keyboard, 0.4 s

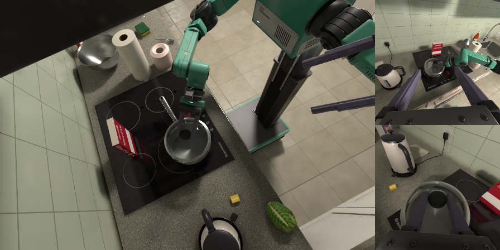R -97 626 239, -29 58 -76, -93 0 36, 41. L 194 314 207, -85 52 10, -3 -23 97, 80. Camera 1733, -13 90 41, 99 14 0

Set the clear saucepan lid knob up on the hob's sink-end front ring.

R> r6 x40
